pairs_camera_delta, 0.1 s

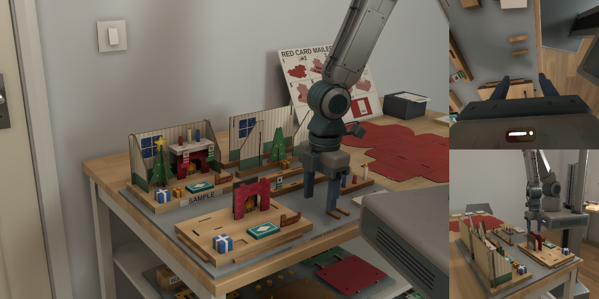R 207 107 1063, -1 93 36, 52 31 -80, 62. Camera 549, 1 -93 -36

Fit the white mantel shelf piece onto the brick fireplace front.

position x=+43 y=-7 z=+28 rotation rx=+0.5 ry=+0.9 rz=+0.3
